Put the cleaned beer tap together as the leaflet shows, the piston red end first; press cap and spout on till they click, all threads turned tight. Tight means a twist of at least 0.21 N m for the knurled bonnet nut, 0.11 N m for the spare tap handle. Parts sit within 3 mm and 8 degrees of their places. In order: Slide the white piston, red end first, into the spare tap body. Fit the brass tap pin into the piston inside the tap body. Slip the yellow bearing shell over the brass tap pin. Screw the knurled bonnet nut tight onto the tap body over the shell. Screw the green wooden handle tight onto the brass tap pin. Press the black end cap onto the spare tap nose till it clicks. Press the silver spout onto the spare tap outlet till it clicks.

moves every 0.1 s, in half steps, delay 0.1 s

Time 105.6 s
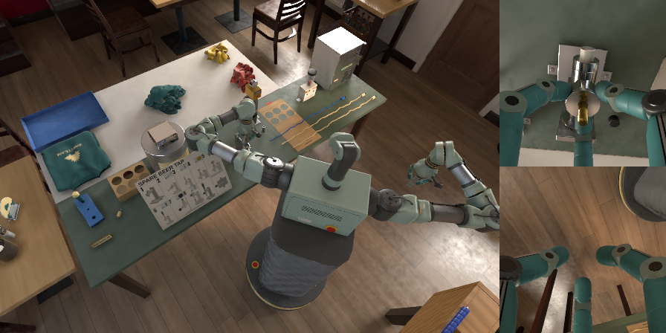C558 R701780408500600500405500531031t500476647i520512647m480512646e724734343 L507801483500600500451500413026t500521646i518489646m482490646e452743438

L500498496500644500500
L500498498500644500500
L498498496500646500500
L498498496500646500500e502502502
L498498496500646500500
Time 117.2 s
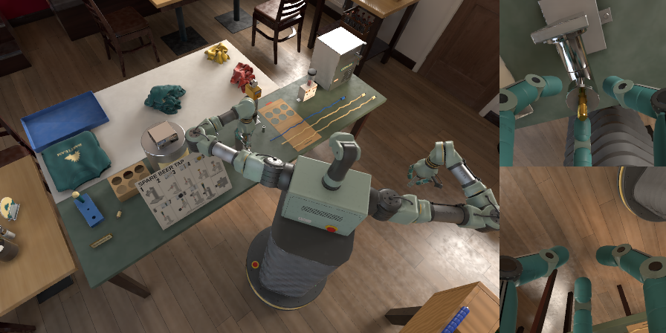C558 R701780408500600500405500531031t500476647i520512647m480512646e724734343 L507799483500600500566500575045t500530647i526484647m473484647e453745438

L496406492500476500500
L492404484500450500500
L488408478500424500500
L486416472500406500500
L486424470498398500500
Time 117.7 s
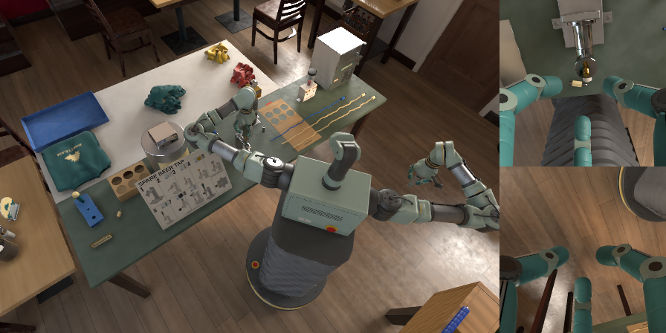C558 R701780408500600500405500531031t500476647i520512647m480512646e724734343 L506780481500600500545499589045t500530647i526484647m474484647e452739438

L488440474498414500500
L490458482498434500500
L494476490500462500500
hold
hold
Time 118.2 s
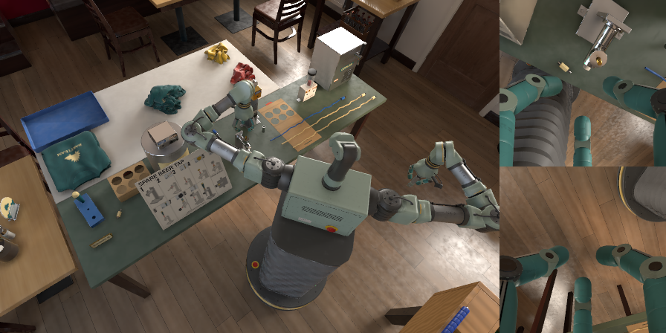C558 R701780408500600500405500531031t500476647i520512647m480512646e724734343 L503768476500600500488500599045t500530647i526484647m474484647e451734436

hold
hold
B498502501
B495507503
B490514506
B486521509
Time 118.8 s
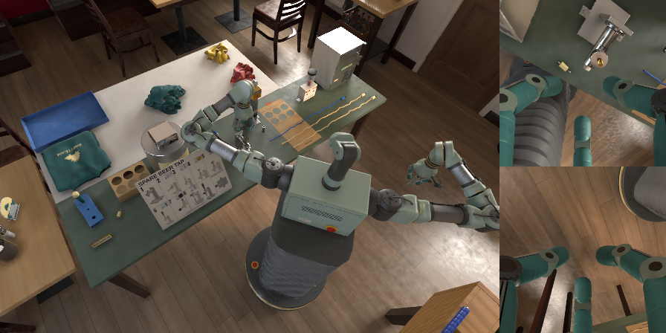C558 R699781408499600500405500531031t500476647i520512647m480512646e721734343 L502767475500600500485500599045t500530647i526484647m474484647e447734434

B481527512
B477533514
B472538516
B469543519
B466547521
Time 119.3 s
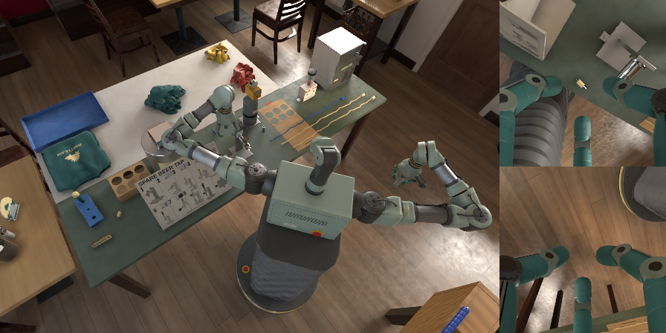C558 R677780407500600500403500526031t500476647i520512647m480512646e701734344 L477767465500600500480500598045t500530647i526484647m474484647e423734420

B464551522
B461554524
B459556525
B457558526
B456560526
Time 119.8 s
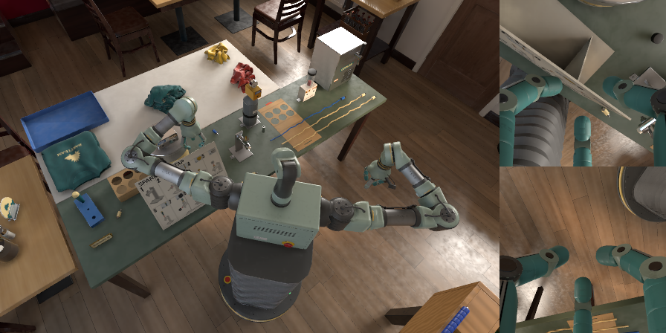C558 R645780405500600500402500519031t500476647i520512647m480512646e677734344 L441767447500600500473500596045t500530647i526484647m474484647e394734400

B455561527
B456560527
B457559526
B458558525
B459556524
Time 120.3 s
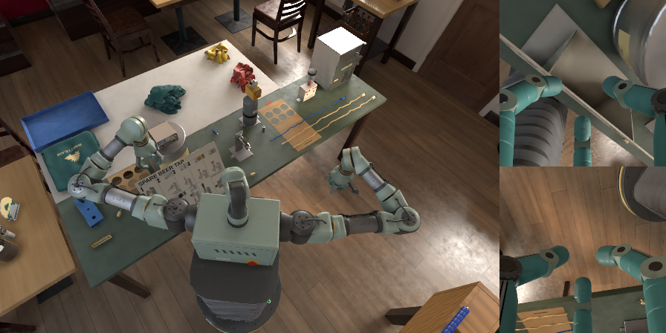C558 R604780398500600500400500509031t500476647i520512647m480512646e642734340 L396767420501600500464500593045t500530647i526484647m474484647e355734370

B462552524
B465549522
B467545520
L504496499 B470541518
B475535516
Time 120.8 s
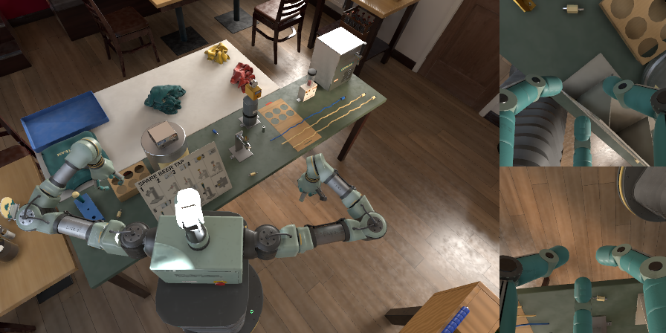C558 R569780389500600500400500501031t500476647i520512647m480512646e612734335 L361768394501600500456500590045t500530647i526484647m474484647e324734341

B479530513
B483524510
B487518508
B492512505
hold
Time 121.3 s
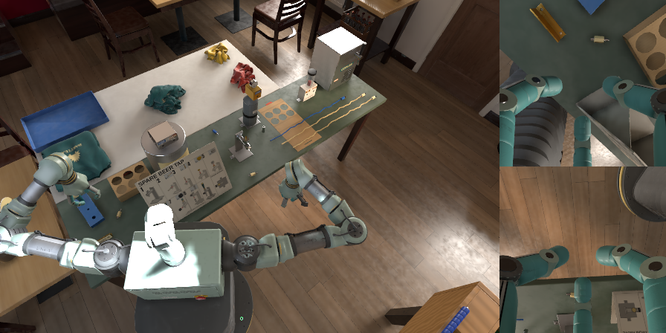C558 R550780383500600500400500496031t500476647i520512647m480512646e595734330 L341768378501600501452500588045t500530647i526484647m474484647e307734322

hold
hold
hold
hold
hold
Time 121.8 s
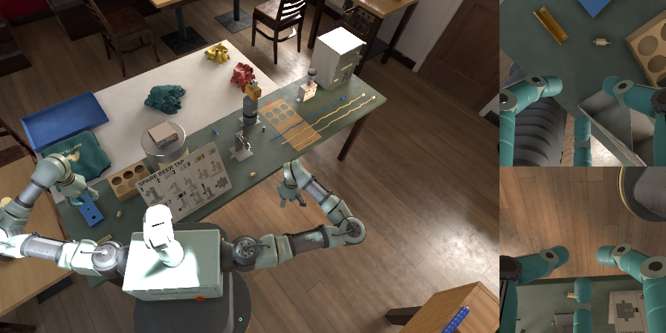C558 R550780383500600500400500496031t500476647i520512647m480512646e595734330 L342767378500600500452500588045t500530647i526484647m474484647e306734322

hold
hold
hold
hold
hold
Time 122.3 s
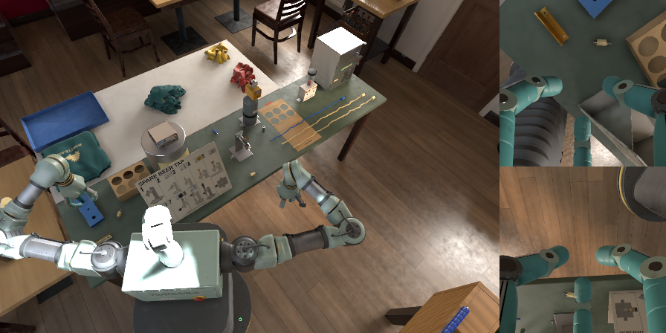C558 R550780383500600500400500496031t500476647i520512647m480512646e594734330 L341767378500600500452500588045t500530647i526484647m474484647e306734322

hold
L493504502500488500500t500501500i501500500m499500500
L484512509500474500500
L468528518500450500500
L454540528500428500500
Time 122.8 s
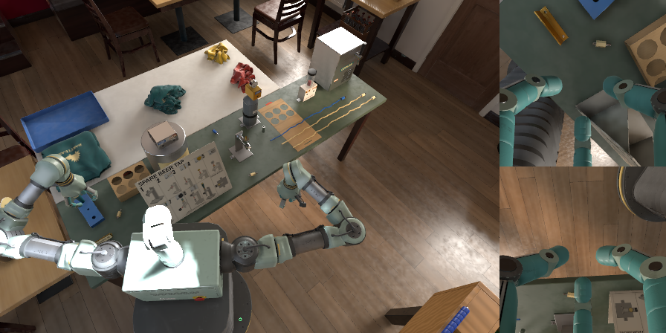C558 R550780383500600500400500496031t500476647i520512647m480512646e595734330 L340768378500600500447500585046t500531647i527484647m473484647e306734322

L440552536500404500500
L431560543500390500500
L426564546500382500500
L426564546500380500500
L426564546502380501500
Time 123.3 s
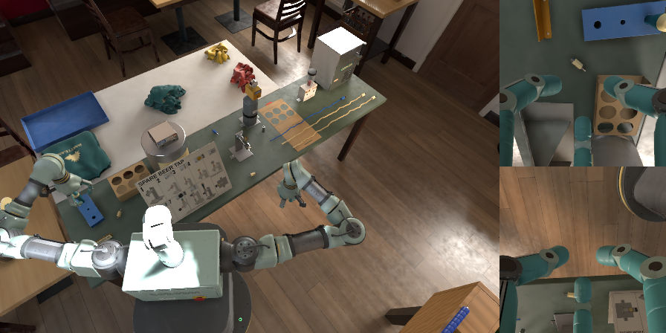C558 R550780383500600500400500496031t500476647i520512647m480512646e595734330 L326781388501600500402501522047t500531647i527484647m473484647e306737322

L426564546501380503500
L426564546501380503500
L427564548500380500500
L426564548500380500500
L428564547500382500500
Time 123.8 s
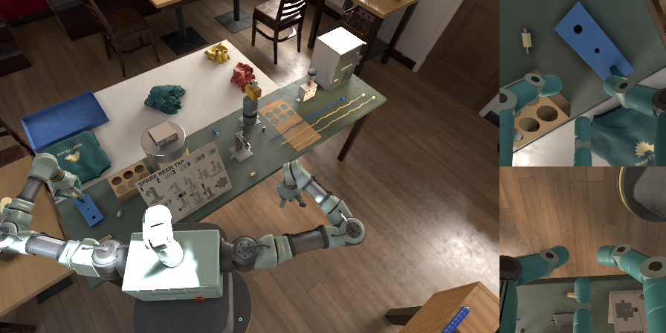C558 R550780383500600500400500496031t500476647i520512647m480512646e595734330 L310796399501600500423501436047t500531647i527484647m473484647e308742329

L434560542501390503500
L442552537501404503500
L456538527501426503500
L470524519502450501500
L484510509502472501500
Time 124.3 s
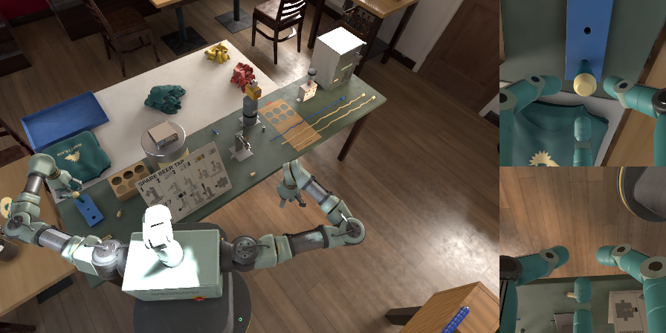C558 R550780383500600500400500496031t500476647i520512647m480512646e595734330 L296808407500600500487500401047t500531647i527484647m473484647e311746339

hold
L501498498
hold
hold
hold
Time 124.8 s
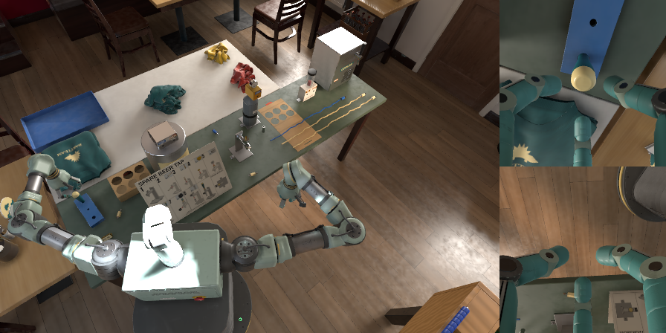C558 R550780383500600500400500496031t500476647i520512647m480512646e595734330 L295809408500600500495500400047t500531647i527484647m473484647e312747340

hold
hold
L503496499
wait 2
L501506496
L501520496
L499538496
L501550496
L501546498
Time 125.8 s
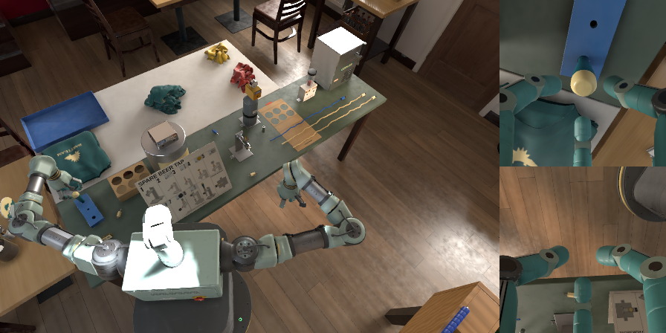C558 R550780383500600500400500496031t500476647i520512647m480512646e595734330 L295813408500600500495500400047t500531647i527484647m473484647e312748340

L501534498
L501516498
hold
hold
hold
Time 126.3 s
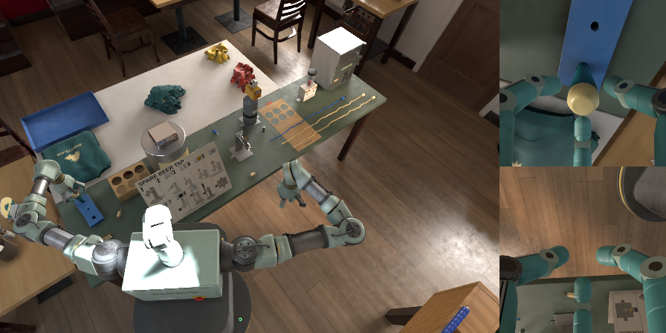C558 R550780383500600500400500496031t500476647i520512647m480512646e595734330 L295820408500600500495500400047t500531647i527484647m473484647e313751340

hold
L501498498t500494500i495503500m504503500
hold
Li495503500m504502500
Lt500494500i495503500m505502500
Lt500495500i495503500m505502500
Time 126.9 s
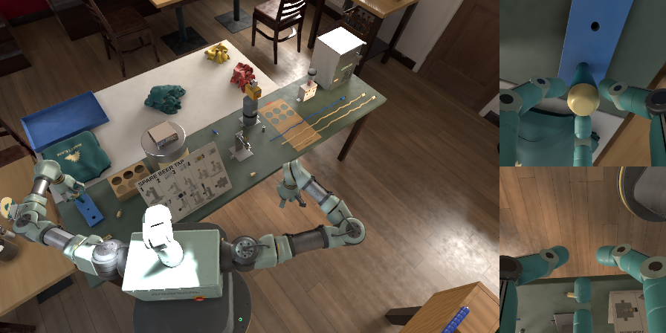C558 R550780383500600500400500496031t500476647i520512647m480512646e595734330 L295820408500600500495500400035t500525647i522487647m477487647e313751340

Lt500495500i495503500m505502500
Lt500494500i495503500m505503500
Lt500497499i496502499m503502499
Lt500492496i490506494m510506495
Lt500488493i483510490m516510491
L501494498t500486493i482511489m518511490
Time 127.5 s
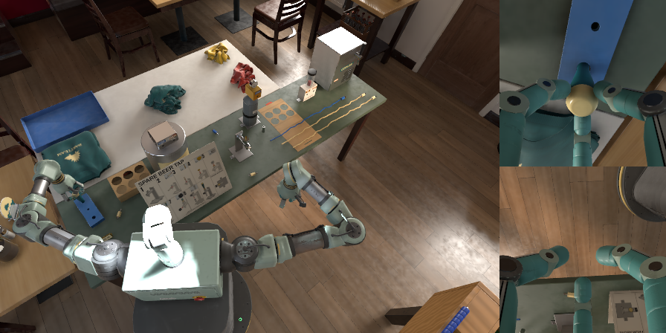C558 R550780383500600500400500496031t500476647i520512647m480512646e595734330 L295820408500600500495500400027t500520647i518489647m480489647e313751340

L501484498i483510491
L501470496m518509491
L501452496
L506436496500498500500
L517424495500496500500e493464495
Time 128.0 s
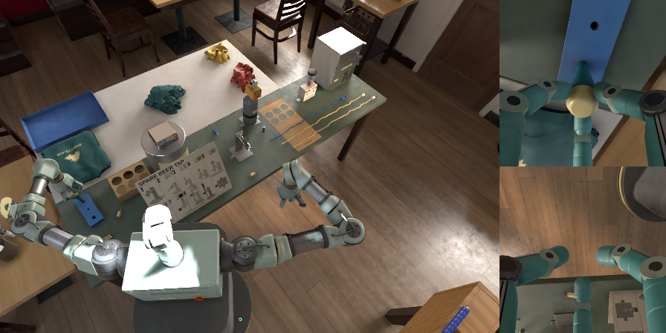C558 R550780383500600500400500496031t500476647i520512647m480512646e595734330 L295815408500600501495501400025t500520646i518490646m481489646e312748339

L532414494500492500500e493462491
L552408491500488500500
L568406488500482500500
L582404485498480499500
L588404485498478499500
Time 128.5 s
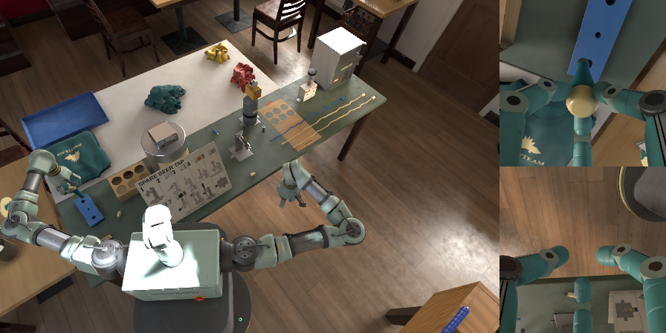C558 R550780383500600500400500496031t500476647i520512647m480512646e595734330 L303798407500600501502501400025t500520646i518490646m481489646e310742336

L590402485500476500500
L592404486500476500500
L591404484500476500500
L591404484498476499500
L591404484499476497500
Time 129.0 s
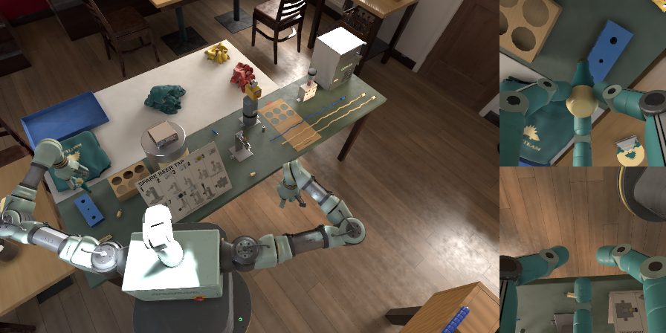C558 R550780383500600500400500496031t500476647i520512647m480512646e595734330 L324776404499600501521501402025t500520646i518490646m481489646e310732337

L590404485499476497500
L590404485500476500500
L586406486500476500500e522424527
L581412487500478500500e524418521
L566428488498482499500e522426514
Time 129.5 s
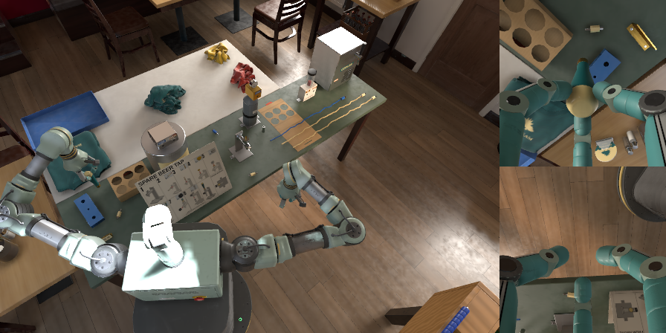C558 R550780383500600500400500496031t500476647i520512647m480512646e595734330 L344756401499600501538501407025t500520646i518490646m481489646e314718342

L548446490498486499500
L528468493
L512484496501496498500
L503494497
hold
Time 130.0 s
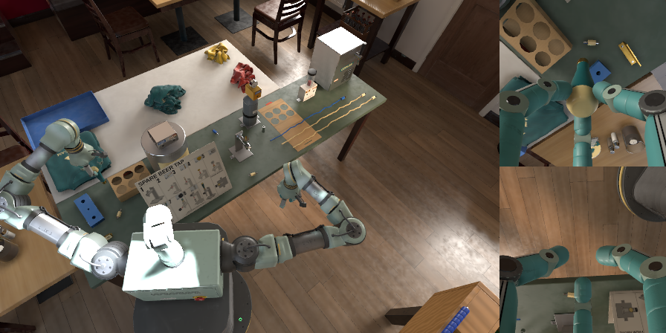C558 R550780383500600500400500496031t500476647i520512647m480512646e595734330 L352747399500600500545500411025t500520646i518490646m481489646e316711343

hold
hold
Lm518510490 B501498499
B505493497
B511484494
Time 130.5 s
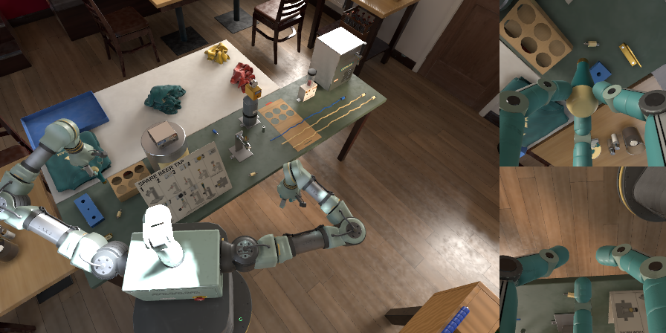C558 R551780383500600500400500497031t500476647i520512647m480512646e596734330 L353747400501600500545500411025t500520646i518490646m481489646e317711344

B517475490
B523467487
B528460484
L506496500499500502500 B532454482
B535449480
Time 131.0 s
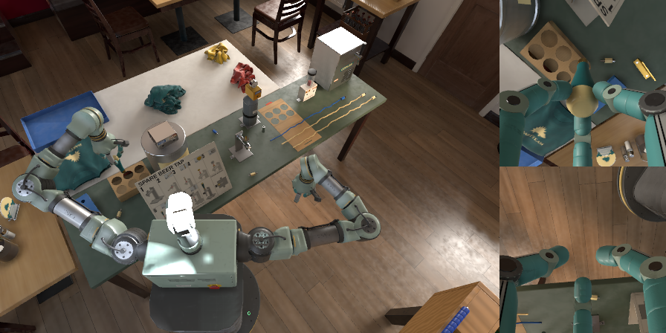C558 R569780390500600500400500501031t500476647i520512647m480512646e609734335 L373747416500600500541500409025t500520646i518490646m481489646e332710359

B537445478
B539442477
B540441477
B540441477
B538443477
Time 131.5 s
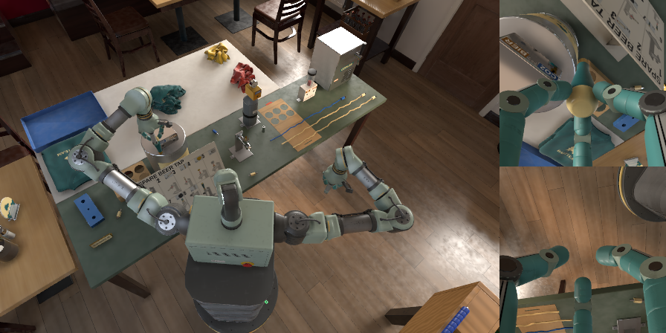C558 R609780402500600500400500510031t500476647i520512647m480512646e646734343 L415747445500600500533500406025t500520646i518490646m481489646e372711394

B536446478
B534450480
B531455482
B526462485
B521469488
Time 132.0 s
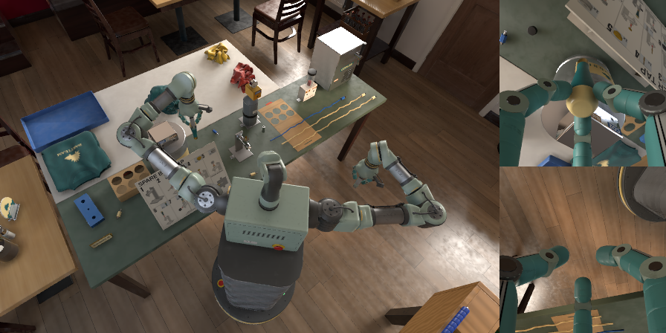C558 R641780408500600500401500517031t500476647i520512647m480512646e673734347 L451747465499600500526500403025t500520646i518490646m481489646e403711416

B516477491
B511485494
hold
hold
hold
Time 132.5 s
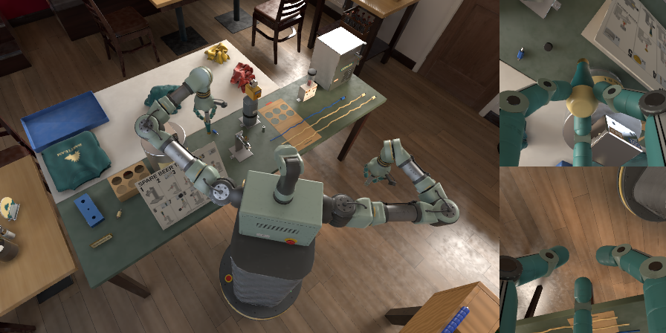C558 R649780410500600500402500518031t500476647i520512647m480512646e681734348 L460747469500600500524500403025t500520646i518490646m481489646e412711422

hold
hold
hold
hold
hold
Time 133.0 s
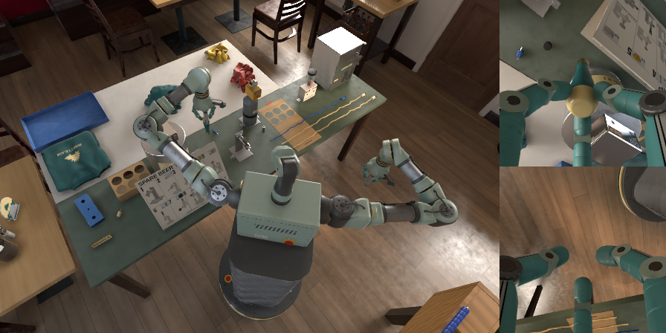C558 R649780410500600500402500518031t500476647i520512647m480512646e681734348 L460747470500600500524500403025t500520646i518490646m481489646e413711422

hold
hold
hold
hold
L514502502500496500500
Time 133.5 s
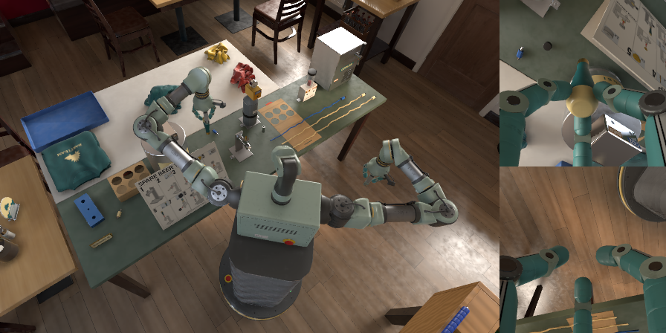C558 R649780409500600500402500518031t500476647i520512647m480512646e681734348 L460747469500600500524500403025t500520646i518490646m481489646e412711422

L530508506500490500500
L559516513500482500500
L584524522500474502500
L607532529502468502500
L621538533502464502500
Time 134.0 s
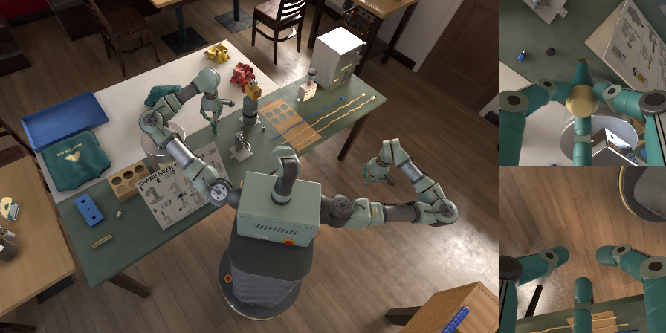C558 R649780409500600500402500518031t500476647i520512647m480512646e681734348 L470750472499600500535500407025t500520646i518490646m481489646e417709427

L627540534502462500500
L627538532502462500500e598496574
L619536531502462500500e597498566
L608532527502466500500e595504560
L582524520502474500500i483508492m518511490e575504543
